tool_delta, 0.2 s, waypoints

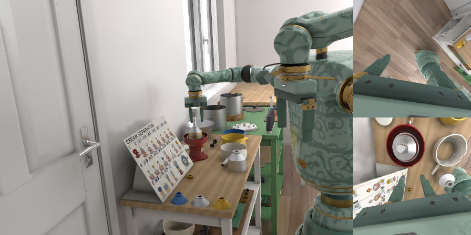R 70 431 1662, 0 100 0, 100 0 5, 42. L 259 238 764, 0 100 0, -16 0 99, 110. Base. Camera 662, -2 24 97, 100 8 0

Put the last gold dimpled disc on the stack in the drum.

R446504517500499500500 L500500500 B500500500
